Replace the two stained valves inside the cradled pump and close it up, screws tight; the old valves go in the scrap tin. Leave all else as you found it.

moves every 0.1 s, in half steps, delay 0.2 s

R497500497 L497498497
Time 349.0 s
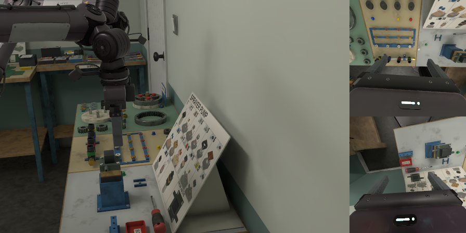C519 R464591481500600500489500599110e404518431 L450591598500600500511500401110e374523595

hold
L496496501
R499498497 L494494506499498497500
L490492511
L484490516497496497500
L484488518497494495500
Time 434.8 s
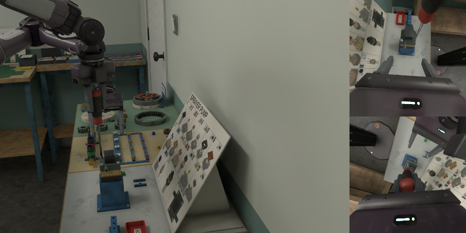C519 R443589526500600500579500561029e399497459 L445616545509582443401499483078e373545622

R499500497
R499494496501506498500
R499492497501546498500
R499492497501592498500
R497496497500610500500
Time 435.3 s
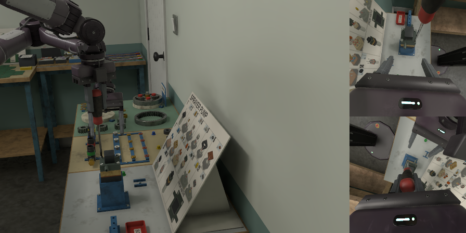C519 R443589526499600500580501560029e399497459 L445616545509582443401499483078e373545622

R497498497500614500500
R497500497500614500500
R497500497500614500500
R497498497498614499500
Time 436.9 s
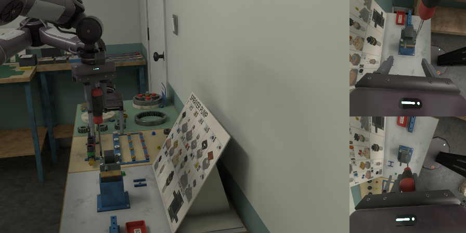C519 R443588526499600499408499461029e412507456 L445616545509582443401499483078e373545622

R497498497500616500500e503502503
R497498497498614499500e501502504
R497500497500606500500e507508504
R497508497500566500500
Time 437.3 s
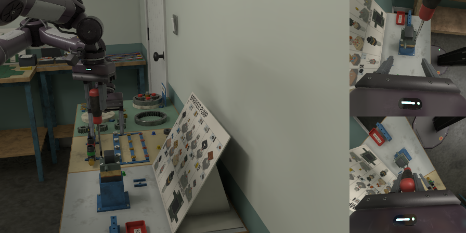C519 R443588526499600500411499546029e413507456 L445616545509582443401499483078e373545622

R499512497500516500500
R499508497500456500500
R497506497500408500500
R497506497500388500500
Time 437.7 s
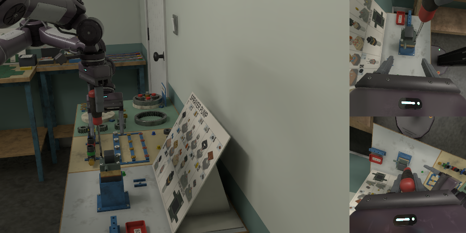C519 R443589526499600500443499582029e414508456 L445616545509582443401499483078e373545622

R497506497500382500500
R499506497500382500500
R499506496500382500500e473480512
R497506495500382500500
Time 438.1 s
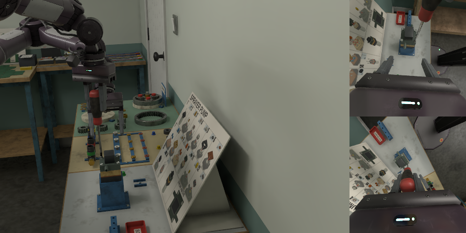C519 R443589526499600499402499521029e410504457 L445616545509582443401499483078e373545622

R497506497500382500500e470480514
R499506497500382500500
R499506496500382500500
R497506495500382500500e487496508
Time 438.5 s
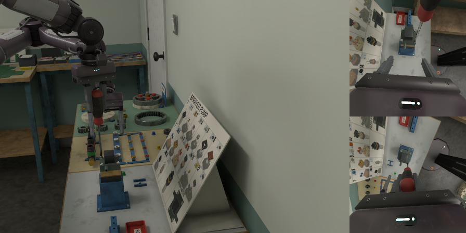C519 R443589526500600499421499438029e403499459 L445616545509582443401499483078e373544622

R497506495500382500500e499502504
R499506496500382500500e503504503
R499506496500384500500e503504503
R499506496500382500500e501502504
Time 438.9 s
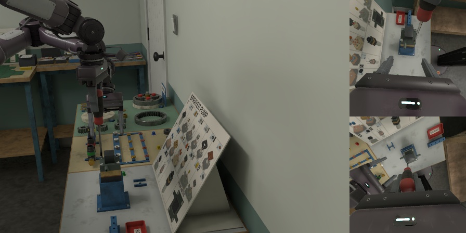C519 R443589526500600499497499400029e399497460 L445616545509582443401499483078e373545622

R499508496501382498500e503502503
R499506497501382498500e505504504
R499506497500382500500e503504503
R499508497500382500500e503502505
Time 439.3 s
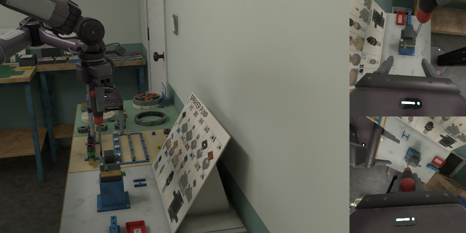C519 R443589526500600500574500433029e399497459 L445616545509582443401499483078e373544622

R499508496502384501500e506504502
R499506496503382499500e506504500
R499506497503390499500e501502503
R499500497501430498500
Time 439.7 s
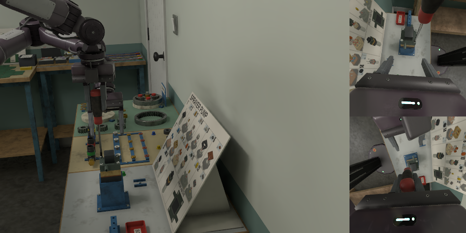C519 R443589526499600500599501514029e399497459 L445616545509582443401499483078e373544622

R499494497501482498500
R499492497500542500500
R499492497500590500500
R497496497501610498500
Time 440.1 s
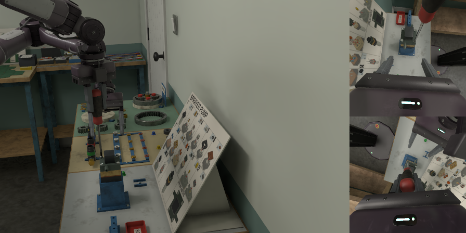C519 R443589526499600500580500560029e398496459 L445616545509582443401499483078e373545622

R497498497499614497500
R497498497498616499500
R499500497500616500500
R499500497500614500500
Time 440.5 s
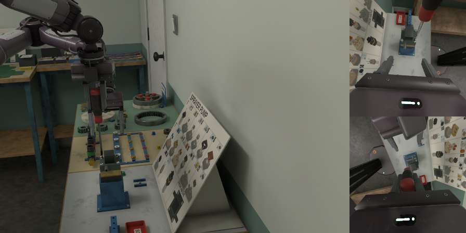C519 R443588526500600500599500488029e404499457 L445616545509582443401499483078e373545622

R497498497500614500500
R497498497500614500500e520520504
R497500497500614500500
R497498497498614499500e508510509
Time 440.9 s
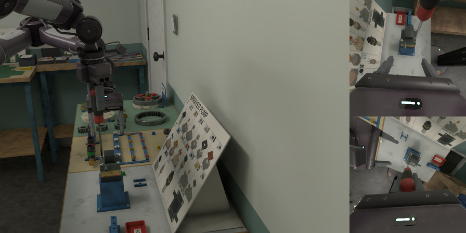C519 R443588526500600500563500422029e411505456 L445616545509582443401499483078e373545622

R499498497498614499500e499502510
R496498499500614500500e498500508
R497500497500616500500e499500504
R497498497500616500500e498500506
